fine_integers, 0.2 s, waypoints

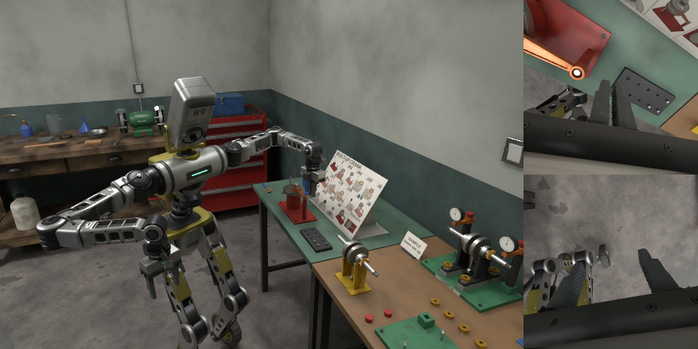R 330 -321 132, 0 0 -100, 0 -100 0, 70. L 320 451 162, 0 0 -100, 98 -19 0, 6. Base. Camera 1132 -723 850, -64 67 -39, 73 69 -2
32970,-32075,13190,-31381,17,-11,7000,31986,45147,16175,24228,19931,33,588,0,0,0

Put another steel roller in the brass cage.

32971,-32068,13194,-31386,16,-17,7000,28165,47842,17581,24177,20059,66,578,48,-4,-2
